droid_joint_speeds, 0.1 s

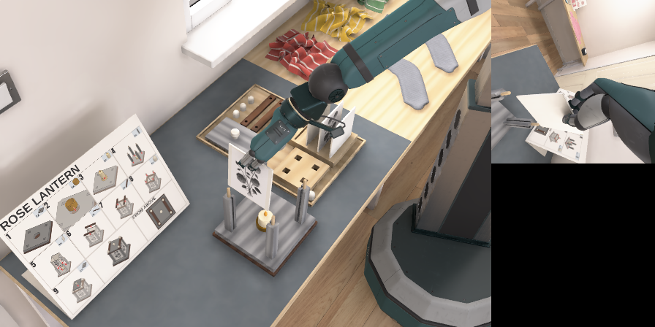R joints 58 51 71 10 -41, 452 -646 342, -18 -45 -87, 89 -45 5, 2, tips 16 38 125, 24 54 126, 6 54 125. Torso joints 780. Base. Camera 1144 -482 1197, -62 -16 -77, -24 97 -1

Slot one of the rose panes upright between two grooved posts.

[-0.01, 0.14, 0.02, -0.16, 0.01, 1.00, 0.000, 0.000, 0.000, 0.000, 0.000, 0.000, 0.000, 0.000, 0.000, 0.000, 0.000, 0.000, 0.00]
